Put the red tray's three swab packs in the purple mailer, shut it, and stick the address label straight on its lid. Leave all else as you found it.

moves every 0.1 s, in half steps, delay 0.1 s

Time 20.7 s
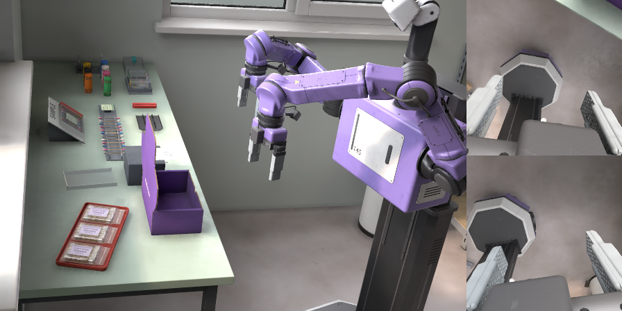C527 R536703729500600500451500587094e578677796 L543701632500600500450500587094e621625612

hold
R500496500 L500496500
R500488500e500488500 L500488500e500488500
R500476500e500474500 L500476500e500474500
R501462498e500460500 L500462500e500460500
R503450499e498454499 L503452499e500454500
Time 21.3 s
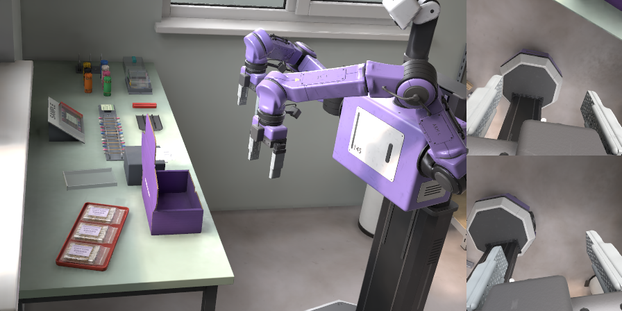C527 R536700729500600500451500587094e578673796 L543698632500600500450500587094e621621612

R502440501e496450499 L503440499e504450501
R500442500e496452499 L500442500e502452501
R500448500e498452499 L500448500e500454500
R500456500e500454500 L500456500e498454499
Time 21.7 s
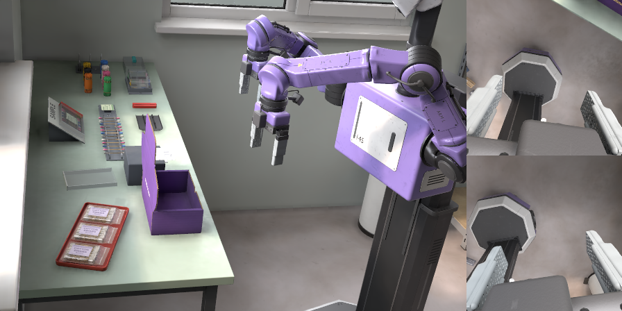C527 R536689729500600500450500587094e578664796 L543687632500600500450500587094e622612612

R500452500e500452500 L500452500e500452500
R500454500e500452500 L500454500e500452500
R500452500e500452500 L500452500e500452500
R500452500e500452500 L500454500e500452500
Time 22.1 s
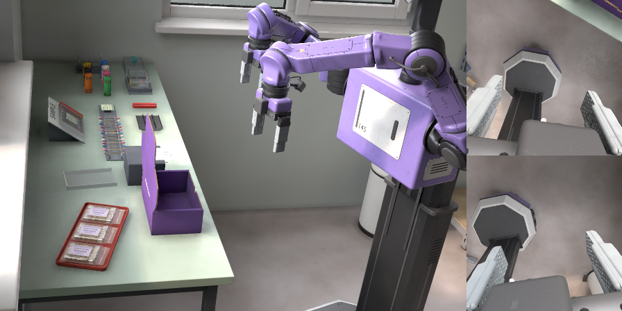C527 R536681729500600500450500587094e578655796 L543678632500600500450500587094e622603612

R500452500e500452500 L500452500e500452500
R501452498e500452500 L500452500e500452500
R501452498e500452500 L500452500e500452500
R500452500e500452500 L501452498e500452500
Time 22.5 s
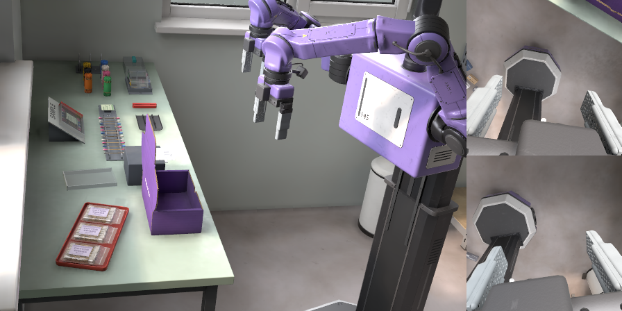C527 R536672729500600500450500587094e577646796 L543669633500600500450500587094e622594612

R500454500e502452501 L501454498e500452500
R500454500e502452501 L500454500e500452500
R502456501e502452501 L500456500e500452500
R502462501e504454501 L502462501e498454499
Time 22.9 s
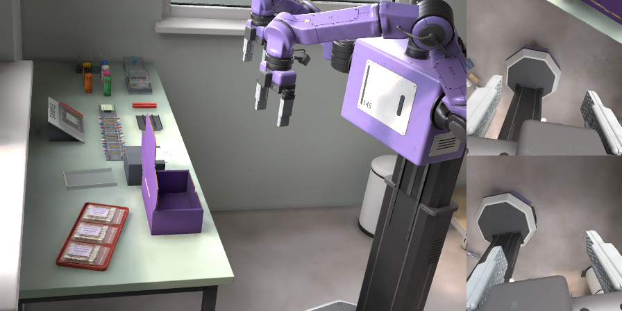C527 R536663729500600500450500587094e578637796 L543661632500600500450500587094e622585612

R500472500e504464501 L502474501e498464499
L500486500
hold
hold
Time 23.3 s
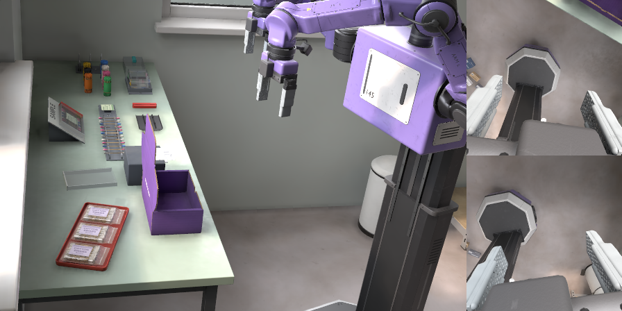C527 R536658729500600500451500587094e578633796 L543656632500600500450500587094e621581612

hold
hold
hold
B502500497
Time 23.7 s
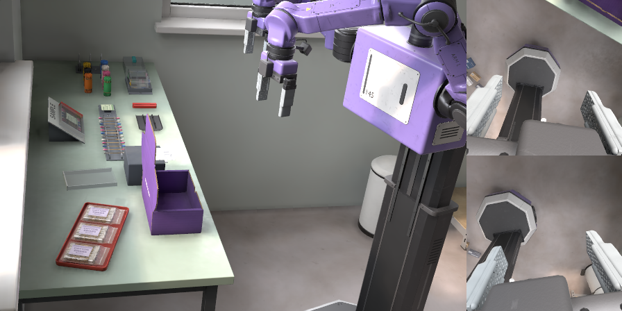C527 R536658729500600500451500587094e578633796 L543656632500600500450500587094e621581612

B507500489
B514500476
L496502501 B522499463
R496502501 B529499452
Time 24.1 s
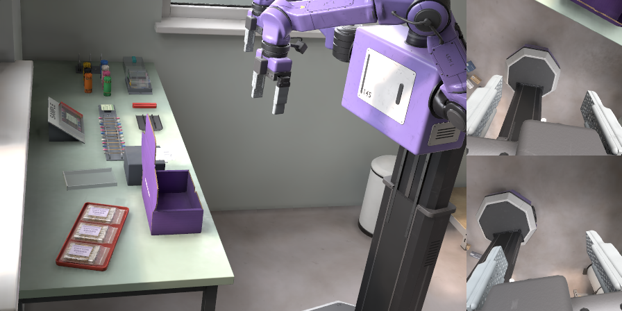C527 R535658734500600500456500590094e581633798 L535656637500600500456500590094e612581611

B535498443
B539498435
R499500502 L499500502 B543497429
R501500503 B545497426
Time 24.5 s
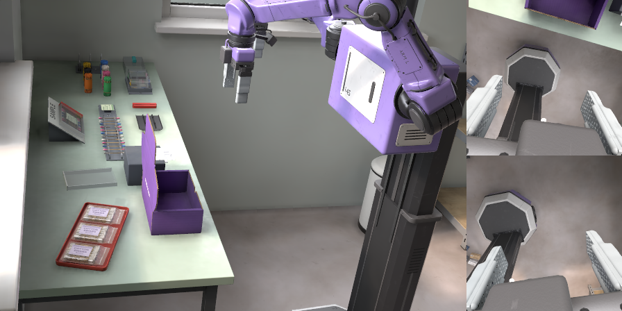C527 R532658748500600500474500597094e589633802 L513656653500600500474500597094e584581613

B546497424
B546497424
B545497426
B542497430
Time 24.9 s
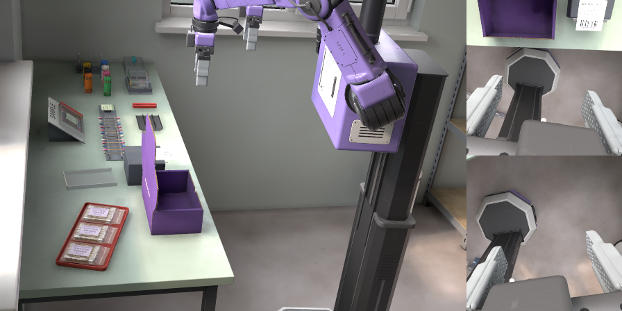C527 R531658766500600500497500600094e600633804 L491656677500600500497500600094e551581622

B538497437
B533498446
B528498457
B521499467
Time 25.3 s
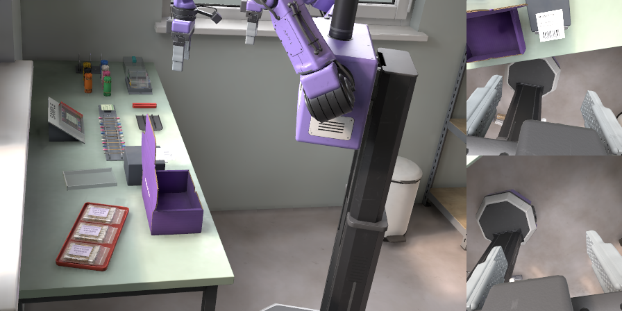C527 R533659779500600500514500599094e608633805 L479656698500600500514500599094e528581633

R501498496 B513499479
R501498496 B505499491
L504498495
R503498497
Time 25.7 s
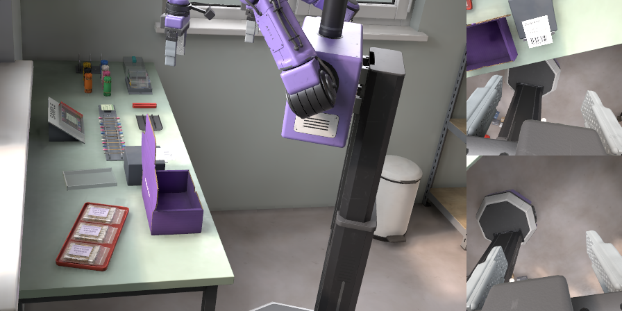C527 R534658781500600500518500598094e609633805 L476656703500600500518500598094e524581636

L501498496
hold
hold
hold
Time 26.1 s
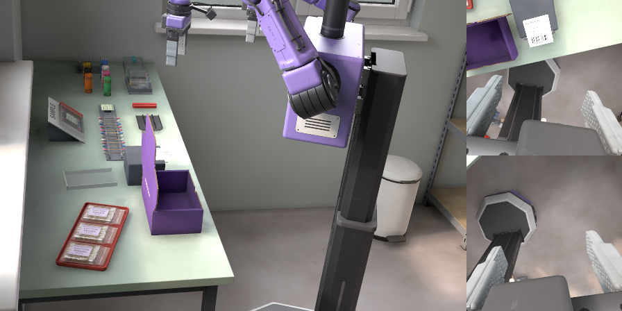C527 R534658781500600500518500598094e609633805 L477656703500600500518500598094e524580636

hold
hold
R491504488500492500500 L494502481 B500500500
R481508476500484500500 L483504458500498500500
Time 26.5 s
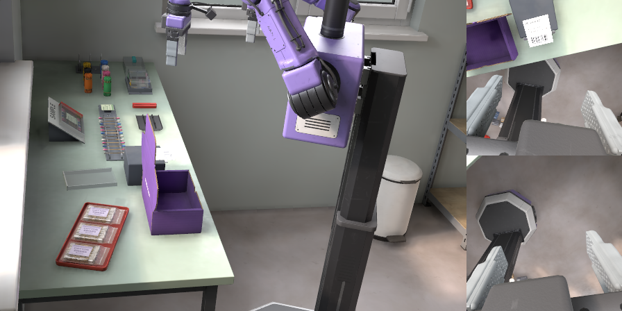C527 R534659781500600500517500599094e608633805 L477656702500600500518500598094e524580636

R467514456500472500500 L470506428
R457516442499464502500 L462506404500496500497
R451520434497458501500 L457508387500496500500
R451520434497458501500 L457508383500496500500
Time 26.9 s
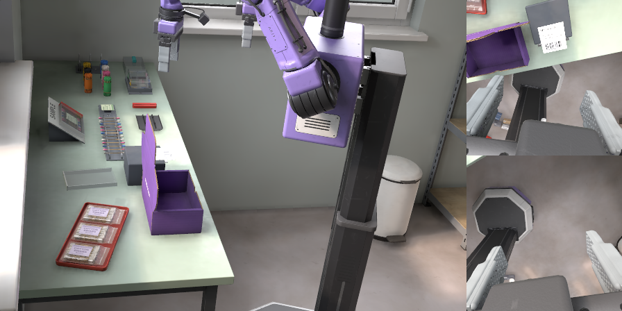C527 R527662771500600499495501600094e597634808 L470657686500600500516500599091e523578625

R451520434497456501500 L458510385500496500500e493500425
R451520434499456504500 L457508387498496499500e492504427
R451522434499456504500 L456510385498496499500
R449522433499456502500 L456508385498496499497
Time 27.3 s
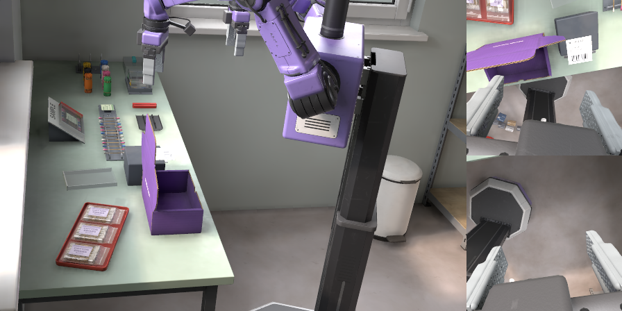C527 R517666759499600498467501594094e581637809 L462659665500600500513500599091e522578611

R451522434497456501500 L458510385500496500500
R451520434497458501500 L458508385500494500495
R451520434497458503500e413528476 L456510385e496518439
R451520434499456504500e413532469 L456510385497496501500e494522440
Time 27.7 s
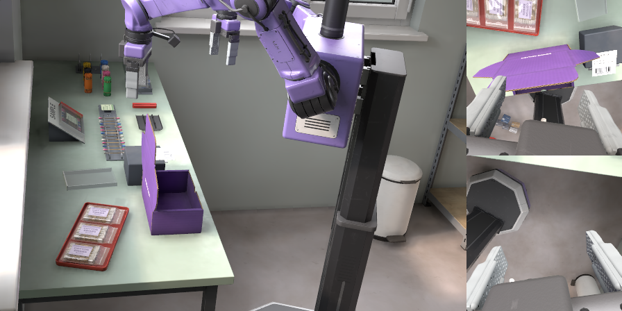C527 R508670747499600497442502581094e564640806 L454661643500600501510499599086e521581600

R451522434499456502500e415534464 L455516387497496501500
R451522434499456502500 L457524389498496499500
R451522434497456501500 L458542396500496500500
R451522434497456503500 L461560408500496500500
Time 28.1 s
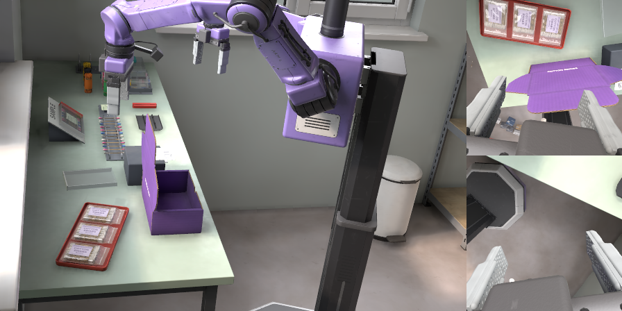C527 R499674734500600496421502561094e548646799 L446666622500600500508500600086e519585590

R451522436497458503500 L467584427
R451522436499458504500 L473600446e466550482
R451520436499458502500e441520445 L481612470e461552490
R451520436499456502500 L486618485499498502500e460550499
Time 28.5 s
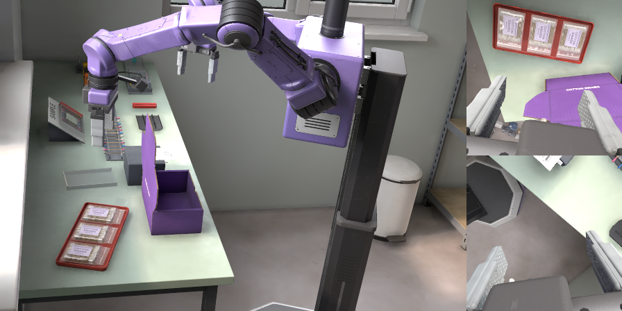C527 R489678722500600495407502537094e536651789 L440683611501600500507500600086e513595586

R451520436497456503500 L489620496e457550506
R451522436497456503500e454522437 L490622499e456556510
R451522436497456503500e456512438 L489622500e455562514
R451520436499456502500e460512435 L489622500e456566516
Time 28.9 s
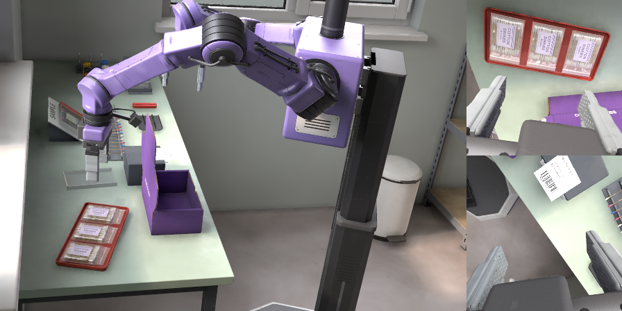C527 R480682709501600494400502509094e527654777 L438706610500600500506500600086e504605588

R451520436499458502500e464520428 L491622501e460570518
R454520437499460504500e469516432 L491616501e464572519
R461518448499466504500e476506447 L493596502e471564515
R472512465499474504500 L495568502
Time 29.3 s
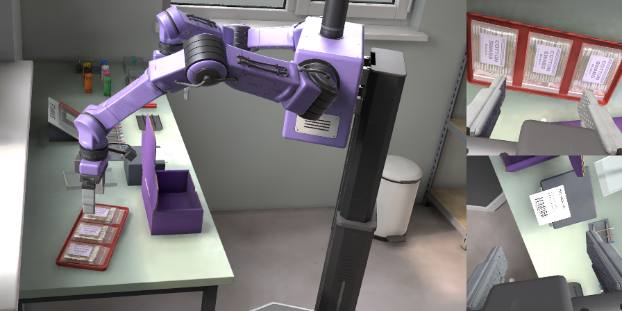C527 R472686698502600494402501482094e520657764 L436728609501600500506500600086e497618591

R483506483499486502500 L497536503
hold
R500500500
hold
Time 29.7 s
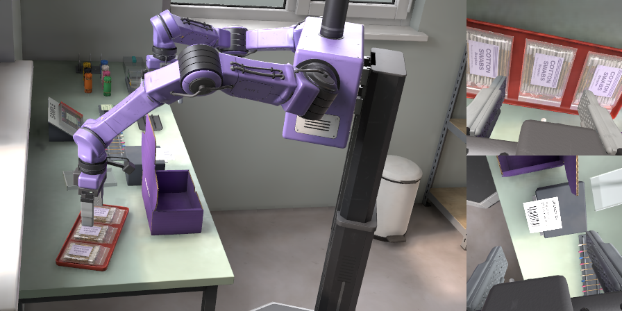C527 R469687695502600493403500476094e519657761 L436732609500600500506500600086e496622592

hold
L500514500
L497530501
L497550501500502500500
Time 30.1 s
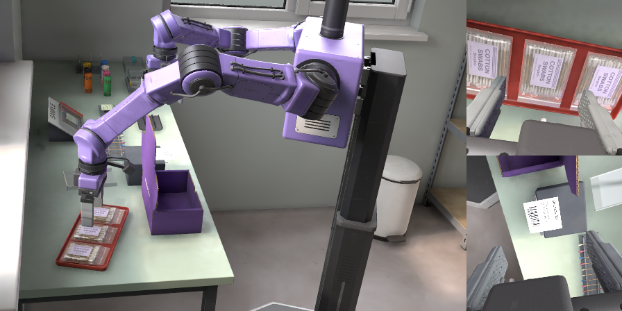C527 R470687695502600493403500476094e519657761 L436735609500600500506500600086e496623592

L497560501
L498558499
L498546499
L500532500
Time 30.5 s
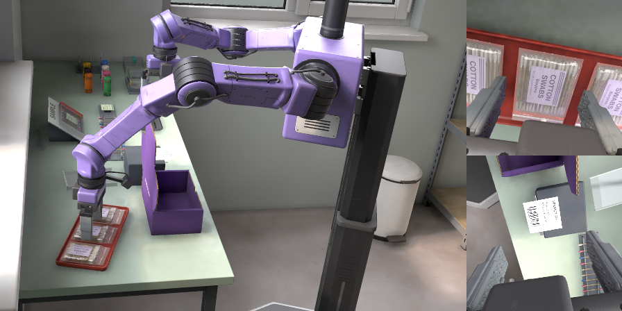C527 R469687695502600493403500476094e519657761 L435745609500600500507500600086e494631595

L500524500
L502516501
L500508500
L500504500500500500469
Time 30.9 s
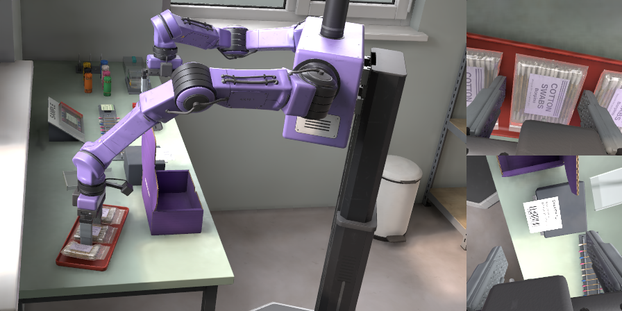C527 R470687695501600493403500476094e519657761 L435748609500600500507500600086e493634596

hold
hold
hold
L502502501
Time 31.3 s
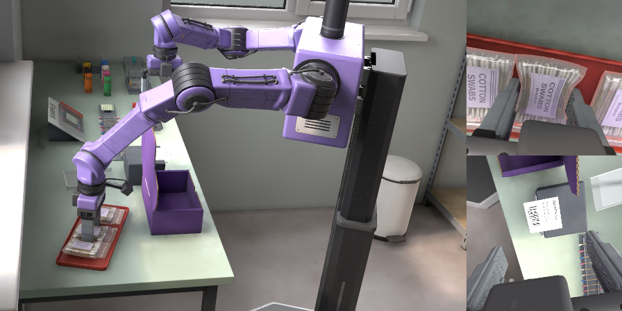C527 R470687695502600493403500476094e519657761 L435748609499600499507501600056e493634596

L502488501
L502470501
L504440501501494498500
L511416506501490496500
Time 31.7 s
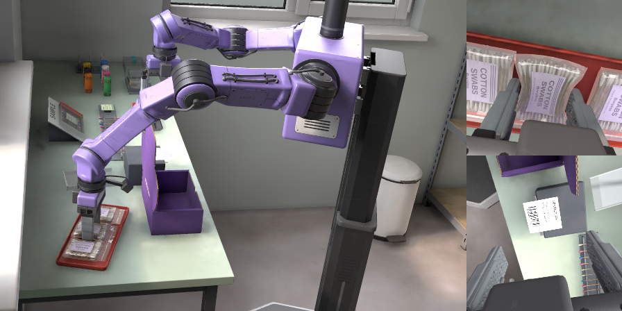C527 R469687695502600493403500476094e519657761 L435743609500600500506500600055e494629595

L512394508502488494500e522424480
L514380509501486492500e526422480
L514374509501484492500e531420485
L516372510501484492500e534422489
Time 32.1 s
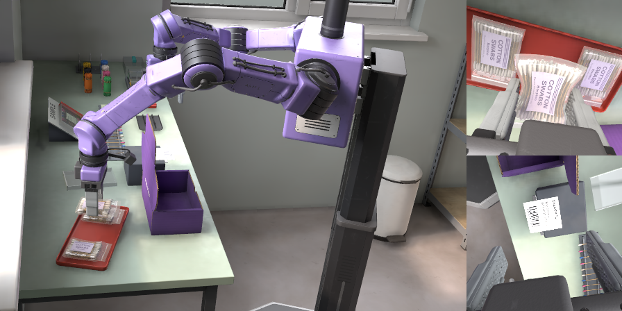C527 R470687695502600493403500476094e519657761 L437722611503600501497499600055e498614592

L515372512501484492500e537428492
L515370512501484492500e539434493
L517370512501484492500e539438497
L521372514499484491500e540440500
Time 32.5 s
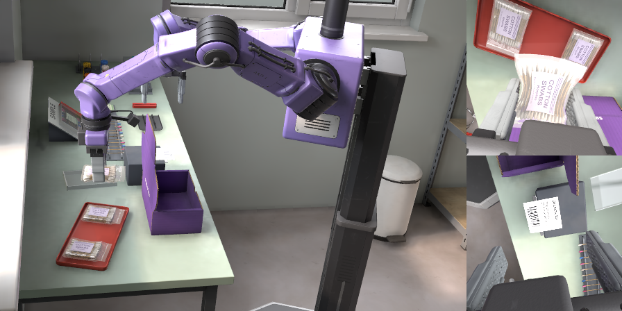C527 R470687695502600493403500476094e519657761 L440698613507600502487499599055e506601590

L534380525498486493500
L547392540500488494500
L567418558500490494500
L580444567
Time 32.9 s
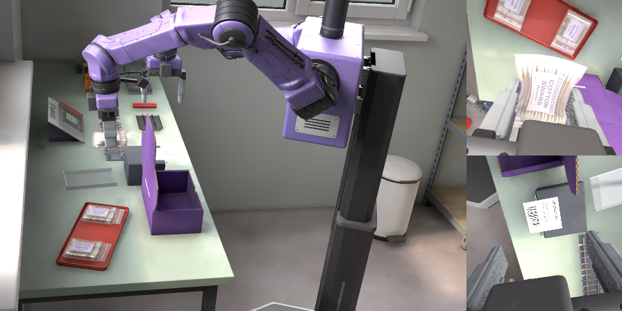C527 R469687695502600493403500476094e519657761 L448678619510599503478500598055e514590591

L575472563
L557488548501498498500
L533498527
R498500499 L513500511
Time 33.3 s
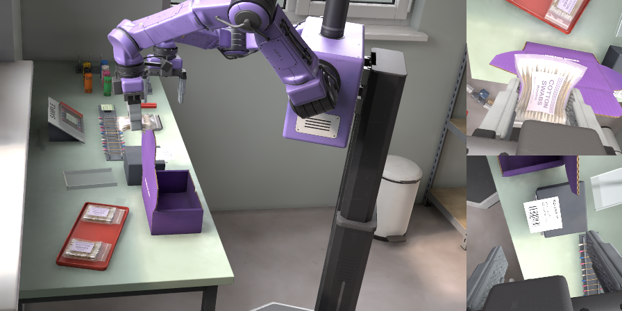C527 R470687695502600493403500476094e519657761 L460674629511599503477500597055e521583593

hold
hold
hold
hold
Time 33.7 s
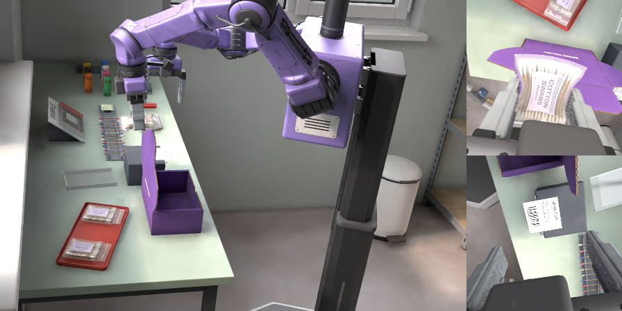C527 R469687695502600493403500476094e519657761 L460675629512599503477500597055e521583593

hold
hold
hold
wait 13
L514500514499500502500e505496498
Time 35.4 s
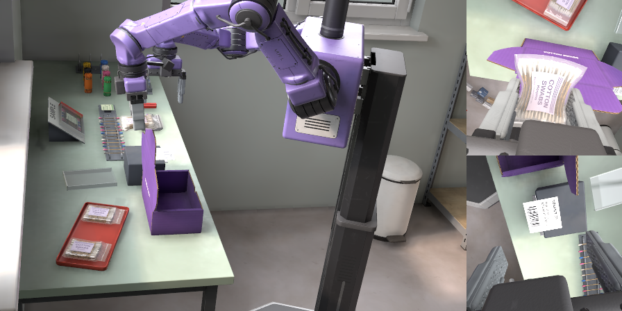C527 R469687695502600493403500476094e519657761 L460675629512599503477500597055e521583593

L528500529499500504500
L549500553497500508500
L566498570499500510500
L579498583499500510500
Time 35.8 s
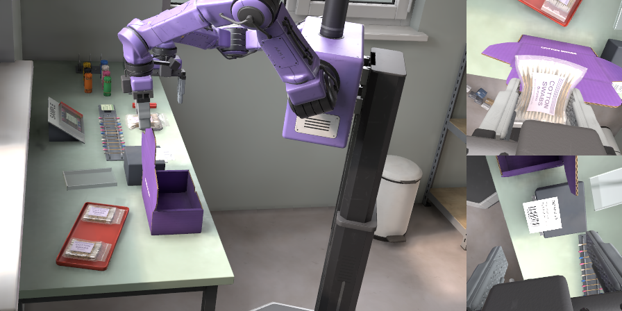C527 R469687695502600494403500476094e519657761 L466675636509600502477500597055e525579596

L581502584499500510500e537468541
L574522579497500509500e523476549
L562546571499500508500
L538576548500500506500
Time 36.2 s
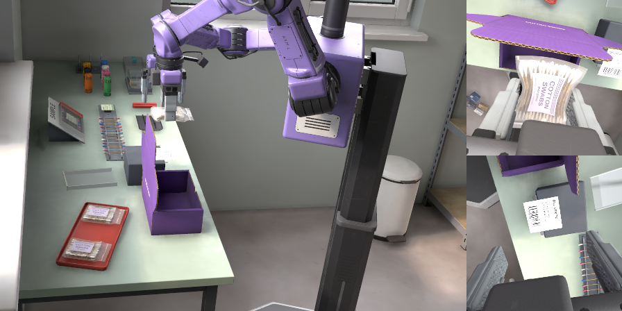C527 R470687695502600493403500476094e519657761 L480677651502600500477501597055e530574605

L514600526501500504500
L497616508
L490620499501500503500
L487618495e434552555
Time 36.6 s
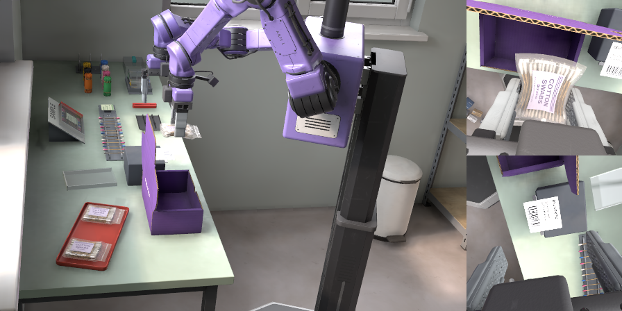C527 R469687695502600493403500476094e519657761 L483696656499600499477500597055e521579617

L487618495499500504500e436560556
L486618497e437568558
L486620497e441574560
L486620497501500503500e446580557
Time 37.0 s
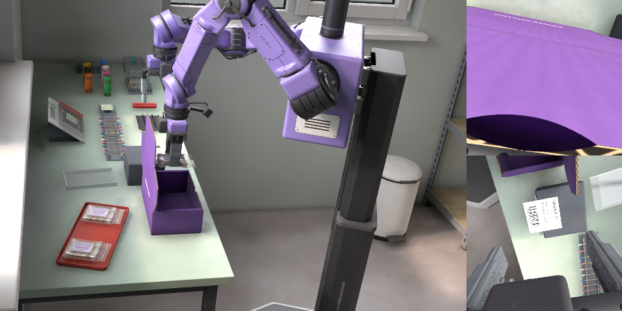C527 R469687695502600493403500476094e519657761 L481718655498600499476501597055e509591628

L489618496e453586555
L491610495e460584547
L495598496499500502520e469580540
L496574499e478562526
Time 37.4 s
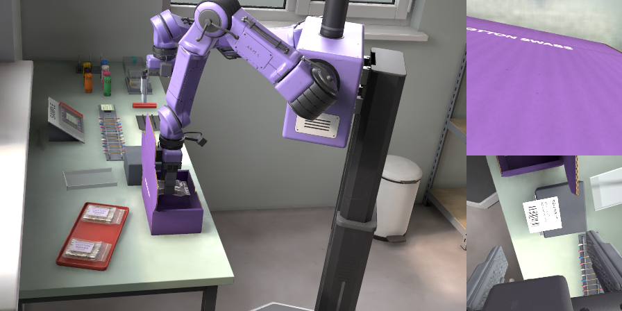C527 R469687695502600493403500476094e519657761 L479739655498600499476500597055e501607636

L498550499
L498526499
hold
hold
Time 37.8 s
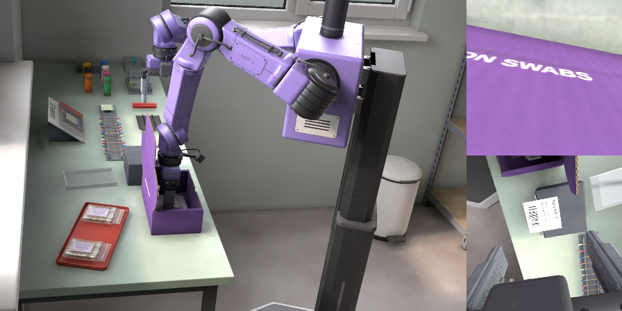C527 R469687695502600493403500476094e519657761 L479748655497600499476500597075e499613639

hold
hold
hold
L502478501
L506454502
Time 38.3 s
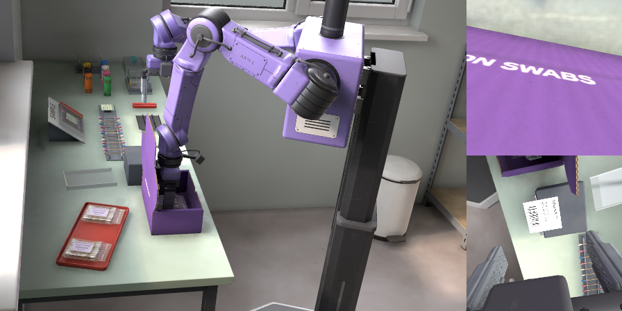C527 R469687695502600493403500476094e519657761 L479747654497600499476500597075e499612639

L510420501
L515396501
L516380497
L515376493501500498500
